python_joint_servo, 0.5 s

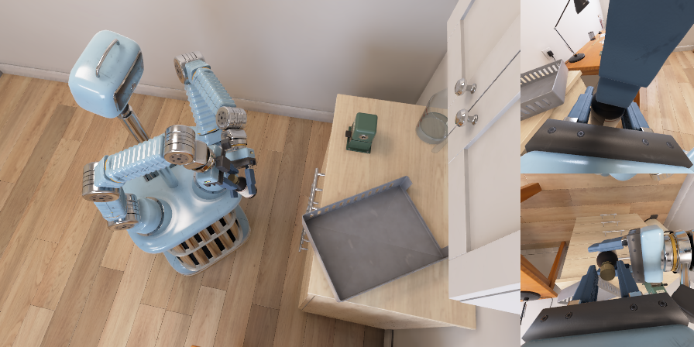R joints -70 25 -8 55 -7 92 7, 311 160 994, 22 37 -90, -81 59 4, 36. L joints 4 -47 13 131 29 32 112, 340 173 936, 87 -39 -31, -49 -77 -41, 49. Torso joints 242. Camera 712 43 1895, -37 19 -91, 54 84 -4
right.servo_j([-1.217, 0.438, -0.131, 0.957, -0.131, 1.614, 0.119])
right.gripper.move(0.036)
left.servo_j([0.078, -0.817, 0.221, 2.288, 0.508, 0.561, 1.955])
left.gripper.move(0.049)
torso.move(0.242)

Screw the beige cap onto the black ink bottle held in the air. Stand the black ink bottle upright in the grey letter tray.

right.servo_j([-1.137, 0.439, 0.011, 0.954, -0.197, 1.624, -1.019])
left.servo_j([0.078, -0.817, 0.220, 2.290, 0.508, 0.559, 1.954])
left.gripper.move(0.043)
